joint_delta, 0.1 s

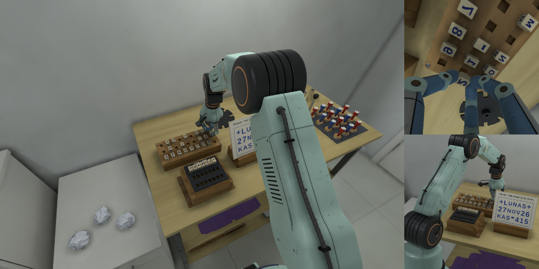R joints 10 41 79 3 47 -13, 593 -104 90, 10 0 -100, 100 1 10, 12, tips 0 -29 146, 6 2 147, -5 2 147. Torso joints 275. Base. Camera 46 177 705, 63 -28 -73, -41 -91 0

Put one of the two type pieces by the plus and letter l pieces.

R498458532499510503497t500509497i488494492m512494492 B500500500
